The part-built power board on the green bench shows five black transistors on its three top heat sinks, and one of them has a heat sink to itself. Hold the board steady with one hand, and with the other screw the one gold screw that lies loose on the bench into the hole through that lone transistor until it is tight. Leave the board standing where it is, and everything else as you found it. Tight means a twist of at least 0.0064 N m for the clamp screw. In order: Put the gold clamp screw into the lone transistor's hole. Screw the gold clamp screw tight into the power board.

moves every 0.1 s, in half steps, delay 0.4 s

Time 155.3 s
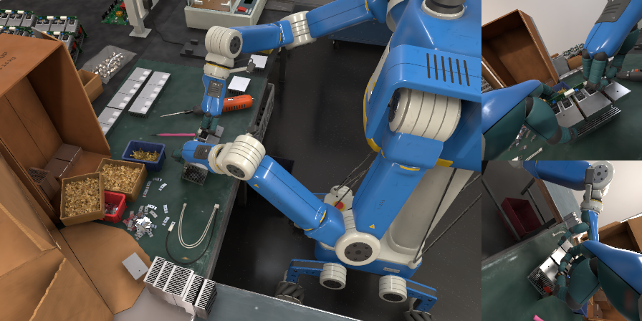C550 R478683433472596502489499401000t513536605i524558608m507544573e545662512 L473688407489592539594522474056t515485624i521414625m504413625e564696356

Rt504502499i497497499
Rt504502499
Ri497497498
Rt503503498
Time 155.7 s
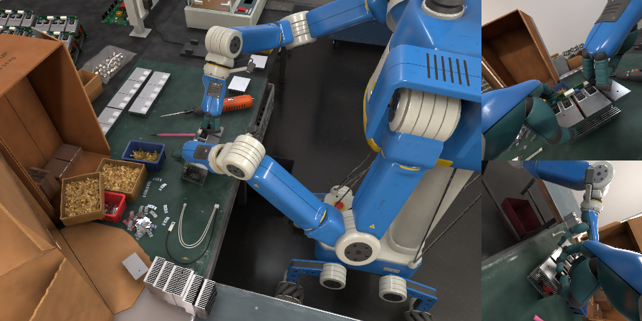C550 R478683433472596502489499401000t511541605i525552607m507544573e545662512 L473688407489592539594522474056t515485624i521414625m504413625e564696356

Rt504503498i497497498
Rt504503498
Rt505503498i498496498
hold
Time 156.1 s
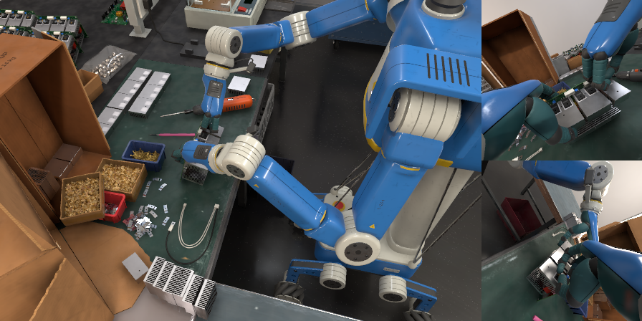C550 R478683433472596502489499401000t514540606i523553609m507544573e545662512 L473688407489591539594522474056t515485624i521414625m504413625e564696356

hold
Rt501497499i499502499
Rt501496499i499505499
Rt500496499i500504499
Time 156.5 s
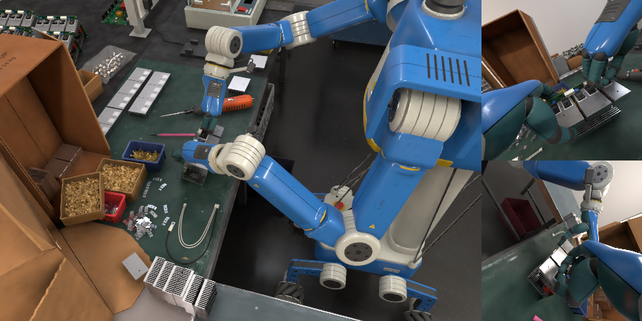C550 R478683433472596502489499401000t517539606i520554609m507544573e545662512 L473688407489591539594522474056t515485624i521414625m504413625e564696356

Rt496498500i503502500
Rt492500500i507499500
Rt491503500i508497500
Rt494504500i505496500
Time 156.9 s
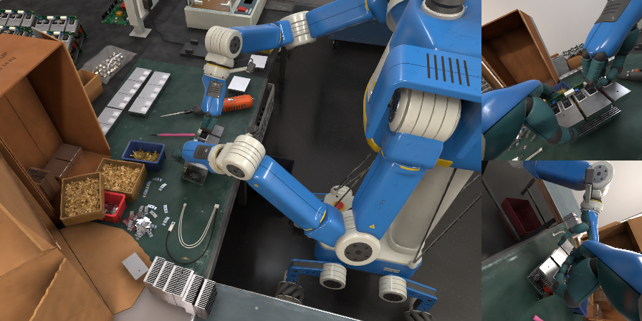C550 R478683433472596502489499401000t519537605i519556608m507544573e545662512 L473688407489592539594522474056t515485624i521414625m504413625e564696356

Rt499504500i501495500
Rt503505500i497495499
Rt505505499i496494498
Rt504503500i497496499
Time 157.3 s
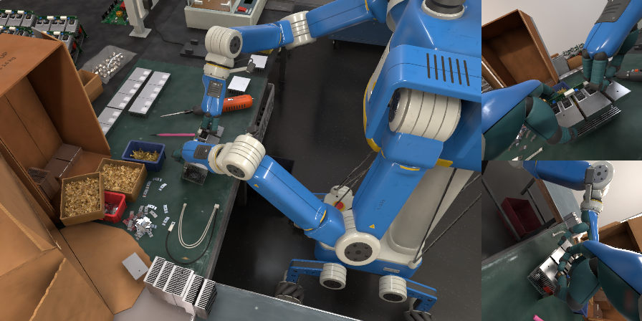C550 R478683433472596502489499401000t512536605i525557608m507544573e545662512 L473688407489592539594522474056t515485624i521414625m504413625e564696356

Ri497497498
Rt504502499
Ri497497497
Rt504502498
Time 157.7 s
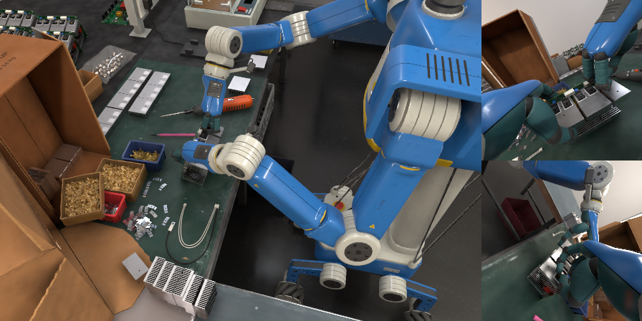C550 R478683433472596502489499401000t512541605i525552608m507544573e545662512 L473688407489592539594522474056t515485624i521414625m504413625e564696356

Rt504503498i497497498
Rt504503498
Rt504503498
hold
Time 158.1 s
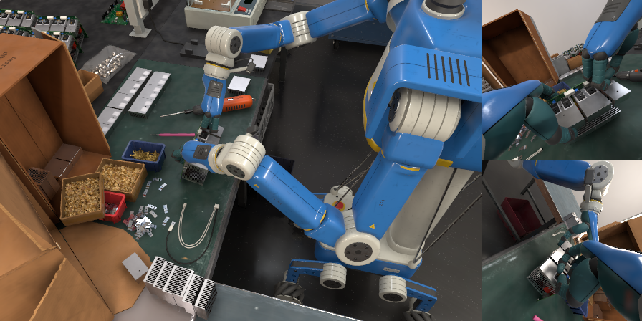C550 R478683433472596502489499401000t514540606i523554609m507544573e545662512 L473688407489592539594522474056t515485624i521414625m504413625e564696356

Rt502498499i499501499
Rt502496499i499504499
Rt501496499
Rt497497500i501503500
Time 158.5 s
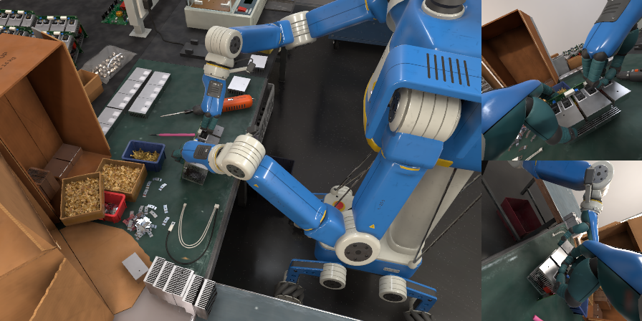C550 R478683433472596502489499401000t517539606i520554609m507544573e545662512 L473688407489592539594522474056t515485624i521414625m504413625e564696356

Rt493499500i505500500
Rt491502500i508498500
Rt492503500i506497500
Rt496504500i502496500
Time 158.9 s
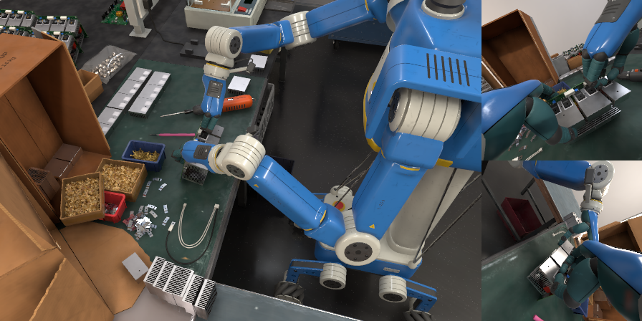C550 R478683433472596502489499401000t520536605i519558608m507544573e545662512 L473688407489592539594522474056t515485624i521414625m504413625e564696356

Rt501505500i498495499
Rt505506499i497494498
Ri497495499
Rt504502500
